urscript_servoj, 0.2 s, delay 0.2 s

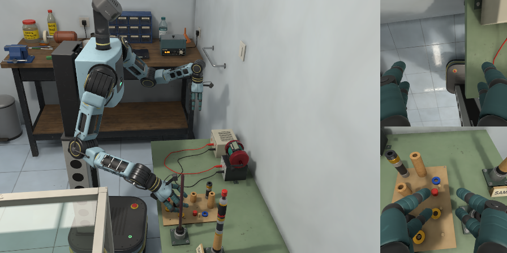R joints -21 7 39 108 50 -57 46, 408 -458 844, 75 3 -67, 4 -100 0, 38, tips 19 -27 131, 19 27 131, -19 27 131, -19 -27 131. L joints 31 24 -18 94 33 -115 110, 497 255 930, 0 0 -100, 0 -100 0, 112, tips 19 66 131, 19 -66 131, -19 -66 131, -19 66 131. Torso joints 760. Base. Camera 356 -1455 1810, 6 85 -52, 100 -4 5
servoj([-0.3685, 0.1266, 0.6792, 1.8934, 0.8711, -1.0033, 0.8018]) # right
rq_move(168) # right
set_thumb([0.019, -0.027, 0.131]) # right
set_index([0.019, 0.027, 0.131]) # right
set_middle([-0.019, 0.027, 0.131]) # right
set_ring([-0.019, -0.027, 0.131]) # right
servoj([0.5352, 0.4140, -0.3166, 1.6359, 0.5695, -2.0134, 1.9216]) # left
rq_move(0) # left
set_thumb([0.019, 0.066, 0.131]) # left
set_index([0.019, -0.066, 0.131]) # left
set_middle([-0.019, -0.066, 0.131]) # left
set_ring([-0.019, 0.066, 0.131]) # left
set_torso([0.760])
set_base([0.000, 0.000, 0.0000])

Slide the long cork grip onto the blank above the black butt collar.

servoj([-0.0689, 0.3075, 0.4292, 1.7665, 0.7568, -1.2220, 0.9143]) # right
rq_move(169) # right
servoj([0.5336, 0.4145, -0.3157, 1.6389, 0.5700, -2.0142, 1.9223]) # left
set_base([0.000, 0.000, -0.0001])
